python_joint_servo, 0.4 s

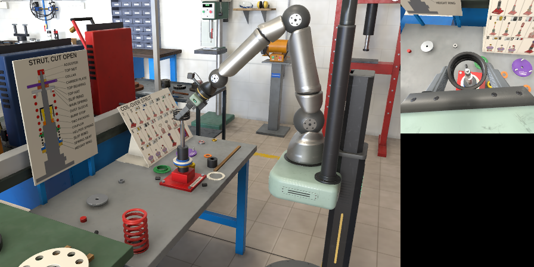R joints -15 6 -4 129 15 0 -15, 550 96 1041, 70 13 -71, 18 -98 0, 73. Torso joints 502. Base. Camera -172 1387 1483, 41 -84 -34, -90 -44 -1
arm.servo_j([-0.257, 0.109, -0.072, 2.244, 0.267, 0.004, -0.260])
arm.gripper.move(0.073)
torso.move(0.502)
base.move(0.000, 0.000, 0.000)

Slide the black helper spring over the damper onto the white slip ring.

arm.servo_j([0.061, 0.319, 0.275, 2.324, 0.258, -0.287, -0.295])
arm.gripper.move(0.063)
